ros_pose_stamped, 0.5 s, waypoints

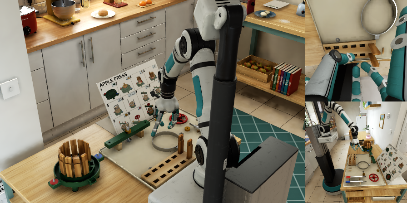R 508 -255 216, 0 1 -100, -86 -51 -1, 21, tips 0 -19 146, 111 -36 131, 11 15 146, -11 15 147, -113 -37 129. Base. Camera -493 864 1251, 60 -61 -52, -72 -70 0
pose: {position: {x: 0.5085, y: -0.2547, z: 0.2162}, orientation: {x: -0.868, y: 0.496, z: 0.003, w: 0.006}}
gripper: {position: 0.0213}
thumb: {thumb_x: 0.0000, thumb_y: -0.0186, thumb_z: 0.1463}
index: {index_x: 0.1112, index_y: -0.0362, index_z: 0.1307}
middle: {middle_x: 0.0110, middle_y: 0.0154, middle_z: 0.1462}
ring: {ring_x: -0.0107, ring_y: 0.0150, ring_z: 0.1468}
little: {little_x: -0.1127, little_y: -0.0366, little_z: 0.1294}
base: {forward: 0.0000, left: 0.0000, turn_left: 0.000}

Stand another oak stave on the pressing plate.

pose: {position: {x: 0.4792, y: -0.3279, z: 0.1362}, orientation: {x: -0.706, y: 0.708, z: 0.001, w: 0.001}}
gripper: {position: 0.0218}
index: {index_x: 0.1131, index_y: -0.0369, index_z: 0.1288}
middle: {middle_x: 0.0119, middle_y: 0.0165, middle_z: 0.1465}
ring: {ring_x: -0.0109, ring_y: 0.0154, ring_z: 0.1463}
little: {little_x: -0.1127, little_y: -0.0365, little_z: 0.1296}
base: {forward: 0.0004, left: 0.0000, turn_left: -0.001}
